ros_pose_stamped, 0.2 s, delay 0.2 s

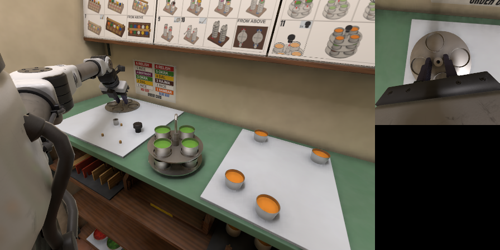R 850 547 36, 50 19 -85, 36 -93 1, 30. Camera 274 -114 364, 78 40 -48, 48 -88 5
pose: {position: {x: 0.8501, y: 0.5472, z: 0.0362}, orientation: {x: -0.945, y: -0.177, z: -0.272, w: 0.047}}
gripper: {position: 0.0297}

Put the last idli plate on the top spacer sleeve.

pose: {position: {x: 0.8502, y: 0.5462, z: 0.0298}, orientation: {x: -0.945, y: -0.177, z: -0.273, w: 0.047}}
gripper: {position: 0.0097}
